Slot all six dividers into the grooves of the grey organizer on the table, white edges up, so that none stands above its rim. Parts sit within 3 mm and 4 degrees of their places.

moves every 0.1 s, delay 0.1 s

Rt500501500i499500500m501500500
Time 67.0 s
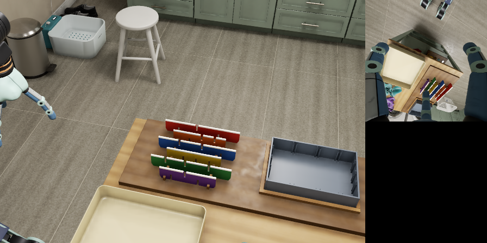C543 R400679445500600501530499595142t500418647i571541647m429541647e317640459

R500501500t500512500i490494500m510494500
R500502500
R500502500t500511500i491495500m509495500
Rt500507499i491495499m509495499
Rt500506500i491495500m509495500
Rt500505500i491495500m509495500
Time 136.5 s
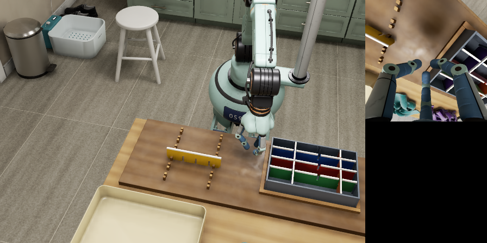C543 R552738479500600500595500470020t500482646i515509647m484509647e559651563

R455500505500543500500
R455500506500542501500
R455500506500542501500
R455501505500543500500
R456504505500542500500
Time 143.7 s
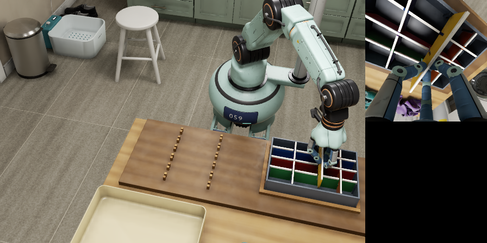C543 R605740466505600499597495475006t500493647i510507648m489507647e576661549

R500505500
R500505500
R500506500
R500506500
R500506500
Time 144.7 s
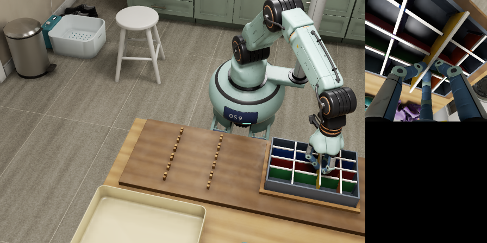C543 R605746466505600499597495475006t500493647i510507648m489507647e576662548

R500505500
R500504500
hold
hold
hold
R501500500t500501500i500499500m500499500
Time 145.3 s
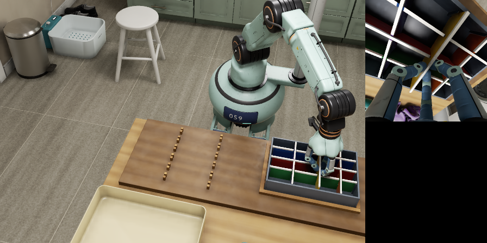C543 R605748466505600499597495475006t500493647i510507648m489507647e576662547

Rt500501500i500499500m500499500
R502501499t500498500i502501500m498501500
R502500499t500497499i503502499m497502499
R502496499t500492499i506503499m493503499
R501490500t500492499i505502499m492503500
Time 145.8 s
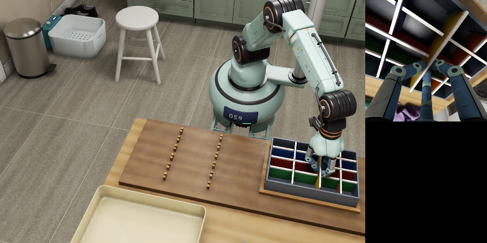C543 R606748466505600499597495475010t500490647i512508648m489508647e576662547

R500476501i502500499m496501500
R499461503t500498500m501499500
R497446511501500502500
R495439519501500504500t500501500i499499500m502498500
R493443525
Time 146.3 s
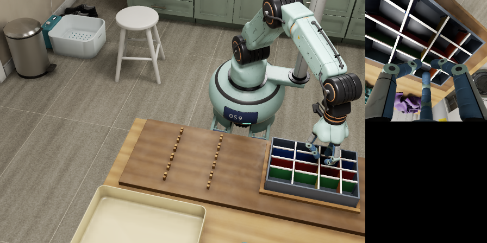C543 R605731468504600499597496475020t500482646i515510646m484510647e576659551

R492454527501500502500
R494471519501500502500
R497486509
R499495502
hold
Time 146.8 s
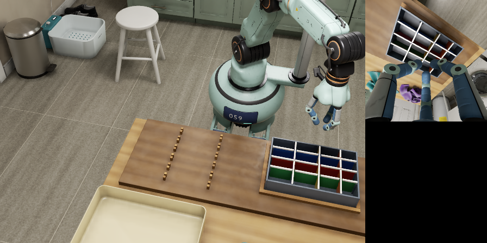C543 R602711478500600500597500475018t500483646i514509647m485509647e573652561

hold
hold
hold
hold
hold
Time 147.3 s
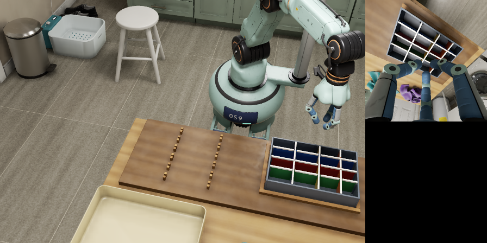C543 R602710478500600500597500475018t500483646i514509647m485509647e573652561

hold
hold
hold
hold
hold
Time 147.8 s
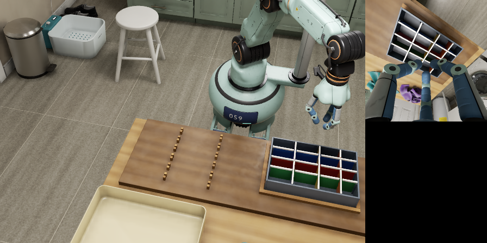C543 R602710478500600500597500475018t500483646i514509647m485509647e573652561

done
